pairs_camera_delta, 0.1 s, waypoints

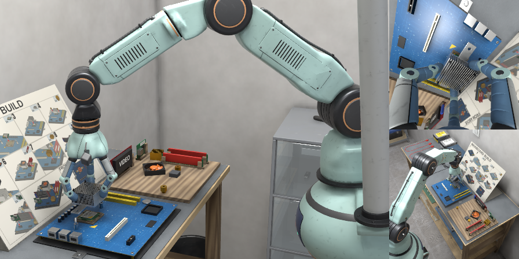R -242 142 1171, -1 94 33, -94 -12 32, 58, tips 0 -32 145, 35 20 146, -34 19 146. Base. Camera 605, 0 -95 -32

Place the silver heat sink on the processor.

position x=-2 y=+9 z=+1 rotation rx=+0.0 ry=-0.2 rz=+0.0 grip=-15 thumb thumb_x=+0 thumb_y=+18 thumb_z=-7 index index_x=-30 index_y=-13 index_z=-11 middle middle_x=+29 middle_y=-12 middle_z=-11 | base forward=-1 left=+0 turn_left=+0.0
